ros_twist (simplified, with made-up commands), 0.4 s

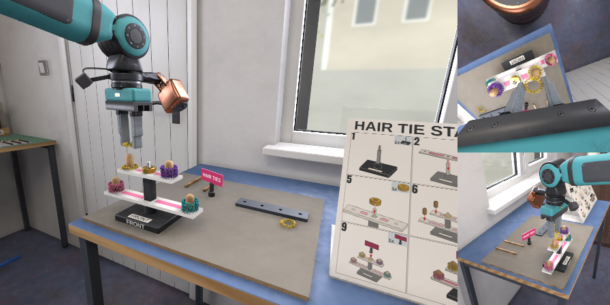R 550 -123 949, 0 -1 -100, 24 97 -1, 37. Camera 124 -531 1059, 91 35 -23, 36 -93 3

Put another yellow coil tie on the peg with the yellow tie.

twist: {linear: {x: 0.001, y: 0.003, z: -0.018}, angular: {x: 0.00, y: 0.00, z: 0.00}}
gripper: {position: 0.033}
